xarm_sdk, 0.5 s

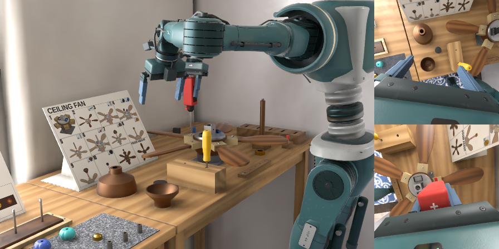R 611 -102 1039, 0 26 -96, 100 1 0, 42. L 448 297 1101, 31 -15 -94, -42 -91 0, 110. Base. Camera -422 1430 1358, 55 -80 -23, -83 -56 -1
right.set_servo_cartesian([611.4, -102.3, 1039.1, 179.8, -15.3, 90.9])
right.set_gripper_position(323)
left.set_servo_cartesian([448.1, 297.0, 1101.0, 179.9, -20.0, -25.0])
left.set_gripper_position(848)
base.move(0.0, 0.0, 0.0)

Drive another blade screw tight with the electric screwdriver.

right.set_servo_cartesian([570.9, -160.0, 1098.0, 180.0, -15.0, 75.9])
right.set_gripper_position(245)
left.set_servo_cartesian([446.3, 297.1, 1102.2, 179.9, -20.1, -25.1])
left.set_gripper_position(850)
base.move(-0.1, 0.0, 0.0)
